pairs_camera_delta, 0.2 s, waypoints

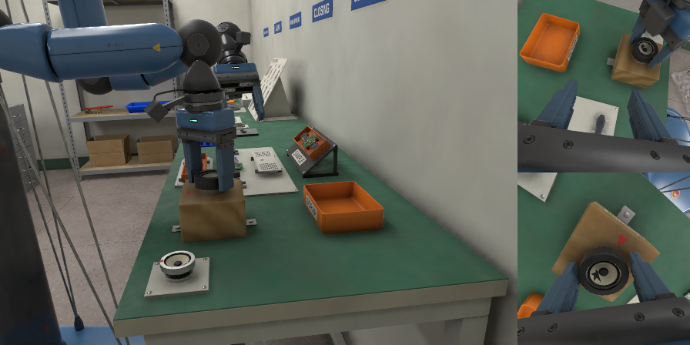R -85 11 661, 4 95 31, -78 -16 60, 66. L -34 -124 795, 18 87 -45, -98 11 -19, 67. Camera 305, -4 -95 -31

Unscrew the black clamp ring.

R: position x=+0 y=+0 z=+0 rotation rx=+0.0 ry=-0.1 rz=-0.1 grip=-24 | L: position x=+0 y=+0 z=+0
